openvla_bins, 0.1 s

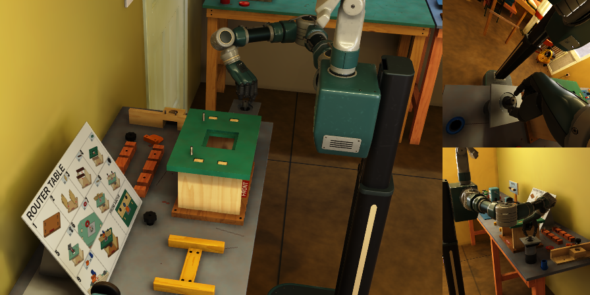R 84 -171 2094, -4 84 54, 74 39 -55, 15, tips 15 26 125, 15 68 125, 6 43 74, -10 40 66, -21 39 60. Base. Camera 1172, 3 -84 -55

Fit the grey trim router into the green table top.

128 131 129 128 128 128 40 128 128 128 128 128 128 128 128 128 128 128 128 128 128 128 128 128 128
